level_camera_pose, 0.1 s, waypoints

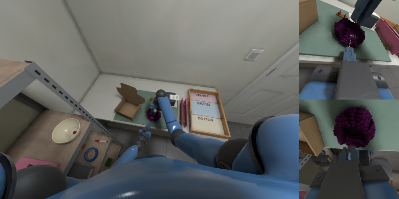R 28 788 407, -25 95 -19, 97 23 -12, 14. L 1 852 326, 37 38 85, 93 -19 -33, 0. Base. Head -7 55. Camera 896, 0 82 57, 100 0 0
R507697352475595481597523488014 L500713332537538585593481467000 B500500500 E500500

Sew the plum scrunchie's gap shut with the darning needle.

L501711336537538585593482467000 E504500
